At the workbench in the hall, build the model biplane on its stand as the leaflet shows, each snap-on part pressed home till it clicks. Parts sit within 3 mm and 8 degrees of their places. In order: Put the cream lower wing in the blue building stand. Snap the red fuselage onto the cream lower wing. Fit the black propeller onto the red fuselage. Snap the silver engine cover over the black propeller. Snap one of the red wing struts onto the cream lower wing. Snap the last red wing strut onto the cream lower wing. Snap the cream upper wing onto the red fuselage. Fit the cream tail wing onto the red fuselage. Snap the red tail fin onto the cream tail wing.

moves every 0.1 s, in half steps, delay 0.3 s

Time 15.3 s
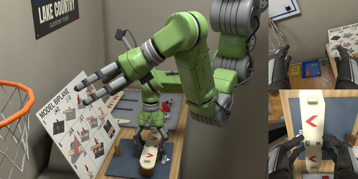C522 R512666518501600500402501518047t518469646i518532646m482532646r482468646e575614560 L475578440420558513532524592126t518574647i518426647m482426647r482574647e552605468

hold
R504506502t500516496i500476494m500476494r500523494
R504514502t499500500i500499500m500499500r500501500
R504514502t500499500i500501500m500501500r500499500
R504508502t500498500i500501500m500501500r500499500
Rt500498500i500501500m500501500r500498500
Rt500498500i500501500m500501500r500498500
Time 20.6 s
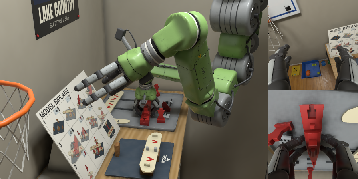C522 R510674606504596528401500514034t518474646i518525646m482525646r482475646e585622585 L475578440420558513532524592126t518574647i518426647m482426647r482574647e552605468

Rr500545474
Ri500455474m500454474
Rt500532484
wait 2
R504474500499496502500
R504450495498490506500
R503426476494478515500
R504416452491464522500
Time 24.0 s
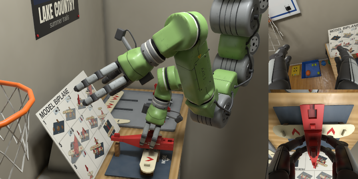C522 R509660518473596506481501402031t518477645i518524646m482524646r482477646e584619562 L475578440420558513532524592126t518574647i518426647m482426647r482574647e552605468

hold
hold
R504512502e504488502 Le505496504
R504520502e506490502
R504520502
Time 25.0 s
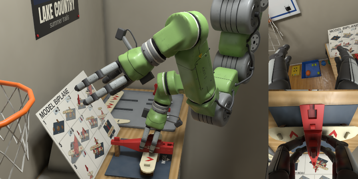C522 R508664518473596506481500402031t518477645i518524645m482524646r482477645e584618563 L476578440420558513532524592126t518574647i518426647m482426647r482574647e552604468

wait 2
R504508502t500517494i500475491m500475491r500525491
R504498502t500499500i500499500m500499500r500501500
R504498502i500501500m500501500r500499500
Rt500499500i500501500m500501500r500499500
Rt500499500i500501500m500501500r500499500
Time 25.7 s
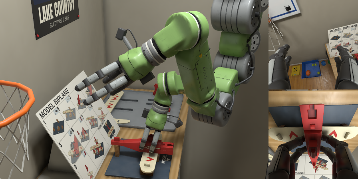C522 R508664518472596506481500402031t518477645i518524645m482524645r482477645e584618562 L476578440420558513532524592126t518574647i518426647m482426647r482574647e552604468

R503498503t500498500i500502500m500502500r500499500
Rt500494500i500506500m500506500r500494500
Ri500507500m500507500r500494500
Rt500496501i500505501
R504494500t500502501i500498501m500498501r500503501
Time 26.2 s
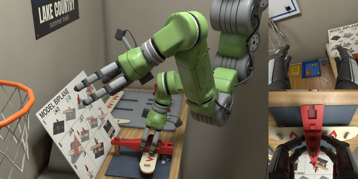C522 R509664518473596506481501402037t518474646i518527646m482527646r482474646e584618563 L476578440420558513532524592126t518574647i518426647m482426647r482574647e552604468

R509472499t500509501i500490501m500490501r500510501
R516448504497502501500t500512500i500488500m500489500r500511500
R525430528490508504500t500512500i500488500m500488500r500512500
R532424560479514509500t500502499i500494498m500496499r500505498
R536442597472522515500t500507498i500488497m500489497r500511497
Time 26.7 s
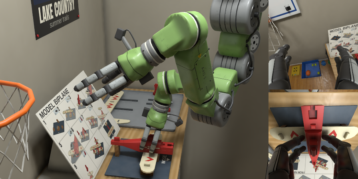C522 R509662518473596506481501402042t518471647i518530647m482530647r482472647e585618563 L475578440420558513532524592126t518574647i518426647m482426647r482574647e552604468

R538464623469528518500i500481495r500509497
R540482635470532520500i500487497
R538488634473536519500t500505499i500493498m500494499r500506499
R537494632479540520500t500499501i500501501m500502502r500498502
R536496629484544517500t500510496i500485494m500486495r500514494e613500524
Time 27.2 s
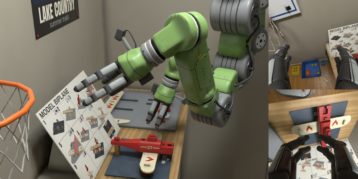C522 R516647535464593492468480407016t518484645i518516645m482515645r482486645e599621576 L475578440420558513532523592126t518574647i518426647m482426647r482574647e552604468

R536496629488546514500t500496502i500505503m500505503r500494503
R534498628491548511500t500496502m500505502
R534500630495552507500r500490504
R535502633499554502500
R535502633500552496500
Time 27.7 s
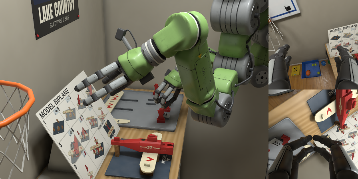C522 R524645565448585490447459426000t518491644i518507643m482508643r482494643e627622586 L476578440420558513532524592126t518574647i518426647m482426647r482574647e552605468

R534502630497552490500
R532504629496552483500
R531506631492550477500
R530508633488548471500
R529512635483546467500
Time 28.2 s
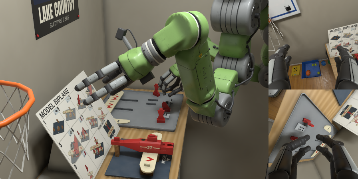C522 R533645601448585511419455461016t518484647i518516647m482516646r482484647e635620577 L476578440420558513532524592126t518574647i518426647m482426647r482574647e552605468

R529518635478542463500
R531526631475538462500
R529544615474532463500
R523562591476526469500
R515568554484518481500
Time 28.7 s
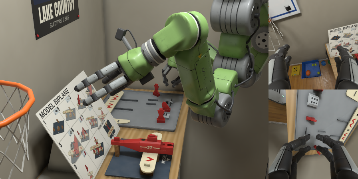C522 R541648634477596514403476501016t518484647i518516647m482516646r482484647e611620583 L476578440420558513532524592126t518574647i518426647m482426647r482574647e552605468

R509560521495510491500
R505536504
R503512499
hold
R501500498500500500500
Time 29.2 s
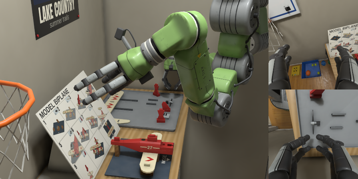C522 R545662653500600499403500523016t518484647i518516647m482516646r482484647e597617598 L475578441420558513532524592126t518574647i518426647m482426647r482574647e552605468

hold
hold
R502518501
R503536499
R503548499
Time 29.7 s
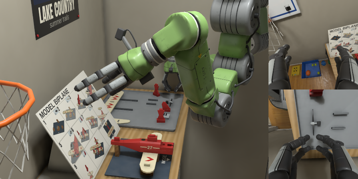C522 R545664653500600500403500523016t518484647i518516647m482516646r482484647e597617598 L476578440420558513532524592126t518574647i518426647m482426647r482574647e552605468

R500548500
R500540500
R503528499
R503514499
hold
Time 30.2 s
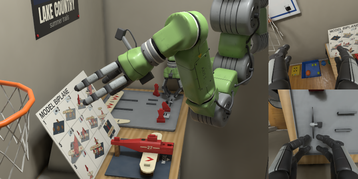C522 R545672653500600500403500523016t518484647i518516647m482516646r482484647e597619597 L476578440420558513532524592126t518574647i518426647m482426647r482574647e552605468

hold
hold
Rt500503500i500497500m500498500r500503500
Rt500505500i500495500m500496500r500505500
Rt500505500
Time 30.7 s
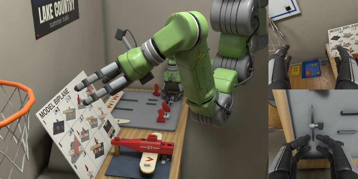C522 R545676653500600500403500523015t518484647i518516647m482516646r482484647e598620597 L476578440420558513532524592126t518574647i518426647m482426647r482574647e552605468

Rt500505500i500495500m500496500r500505500
Rt500505500i500495500m500496500r500505500
Rt500505500i500495500m500496500r500505500
Rt500505500i500495500m500496500r500505500
Rt500500499i500500499m500496500r500504500
Rt500499499i500500499m500495500
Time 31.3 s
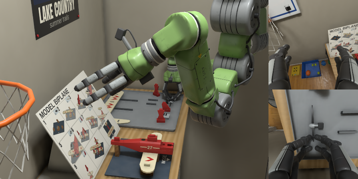C522 R545676653500600500403500523005t518490647i518511647m482512646r482490647e598620597 L476578440420558513532524592126t518574647i518426647m482426647r482574647e552605468

Rt500508496i500489495m500491496r500509495
Rt500521490i500471485m500474485r500526484
Rt500531481i500459471m500461470r500540469
Rt500532478i500456465m500459466r500542465
hold
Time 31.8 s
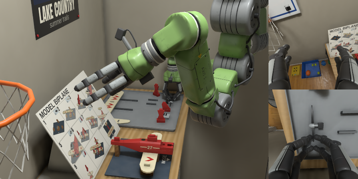C522 R545676653500600500403500523002t518491646i518509646m482508647r482494647e598620597 L476578440420558513532524592126t518574647i518426647m482426647r482574647e552605468

Rm500460467
Rm500460468
Ri500456466
R502496501
R503476499501500503500
R498452495506500507500
R488426476515500517500
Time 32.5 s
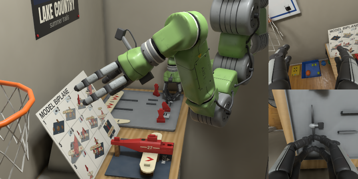C522 R545676653500600500403500523000t518495646i518507646m482505645r482496645e598620597 L475578440420558513532524592126t518574647i518426647m482426647r482574647e552605468

R475412451522500526500
R463420420525498534500
R453440397523498539500
R453462382515498543500
R458474375508496544500
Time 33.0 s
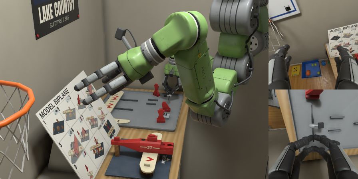C522 R542663648489599509403487522000t518495646i518507646m482505645r482496645e603620591 L475578441420558513532524592126t518574647i518426647m482426647r482574647e552605468

R466484372499494540500
R468488371492492536500e586498490 Le500498500
R474492368484490528500
R479496366477490519500
R485498367474490507500
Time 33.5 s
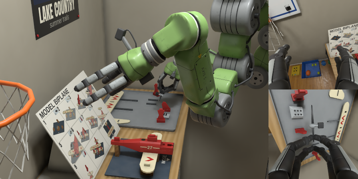C522 R531653622459589521412455517000t518495646i518507646m482505645r482496645e625620577 L476578440420558513532524592126t518574647i518426647m482426647r482574647e552605468

R490500366473490498500
R494500366475490488500
R497500365477492478500
R503500365482494469500
R508500363490494461500
